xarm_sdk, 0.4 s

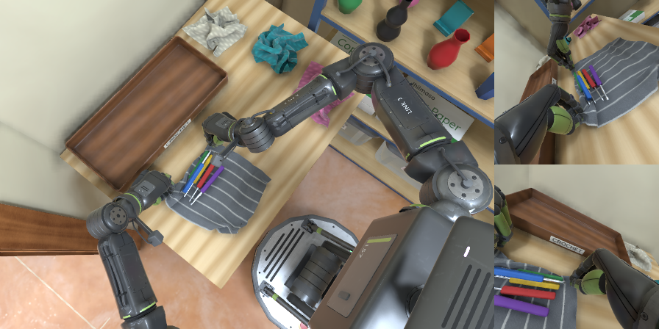R 542 -92 35, 7 20 -98, 98 -18 3, 0, tips 14 43 125, 20 51 126, 4 49 126, -13 47 122, -28 49 110. L 557 95 33, 1 -7 -100, -8 99 -7, 0, tips 16 -42 123, 22 -55 125, 4 -54 125, -13 -50 122, -28 -52 110. Base. Camera 295 96 933, 14 -21 -97, -81 -59 1
right.set_servo_cartesian([541.5, -91.5, 35.0, 178.0, -12.0, 79.9])
right.set_gripper_position(0)
right.move_thumb(14.3, 42.5, 125.1)
right.move_index(20.1, 50.6, 125.6)
right.move_middle(4.1, 49.1, 126.0)
right.move_ring(-12.9, 47.4, 121.8)
right.move_little(-27.6, 49.5, 109.7)
left.set_servo_cartesian([556.7, 95.1, 32.8, -176.0, 0.0, -175.3])
left.set_gripper_position(0)
left.move_thumb(16.1, -42.2, 122.7)
left.move_index(21.6, -55.3, 125.1)
left.move_middle(3.6, -54.3, 124.9)
left.move_ring(-12.9, -50.2, 121.9)
left.move_little(-27.8, -51.5, 109.6)
base.move(0.0, 0.0, 0.0)

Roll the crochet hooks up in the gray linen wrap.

right.set_servo_cartesian([541.2, -91.7, 38.6, 178.0, -12.1, 79.9])
right.move_thumb(16.7, 59.3, 118.5)
right.move_index(19.6, 40.4, 121.6)
right.move_middle(4.6, 43.1, 123.1)
right.move_ring(-12.9, 48.0, 121.8)
right.move_little(-27.6, 49.4, 109.7)
left.set_servo_cartesian([557.3, 96.4, 41.3, -176.0, 0.0, -175.3])
left.set_gripper_position(2)
left.move_thumb(16.0, -50.2, 119.5)
left.move_index(20.8, -48.2, 122.3)
left.move_middle(4.0, -51.3, 123.6)
left.move_ring(-12.9, -50.1, 121.9)
left.move_little(-27.7, -51.5, 109.6)
base.move(0.1, 0.0, 0.0)
